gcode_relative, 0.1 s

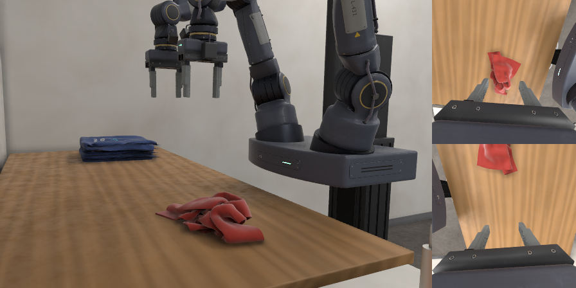R 455 -158 1101, 0 2 -100, 100 0 0, 64. L 438 64 1101, 1 -3 -100, -100 -4 -1, 67. Base. Camera 795 895 1086, -43 -90 -12, -90 43 1

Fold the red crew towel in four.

T1 G91 G1 X3.8 Y5.4 Z0.0 A0.0 B0.0 C2.1 S64.2
T2 G91 G1 X-2.2 Y1.2 Z-0.8 A0.0 B0.0 C1.6 S64.2
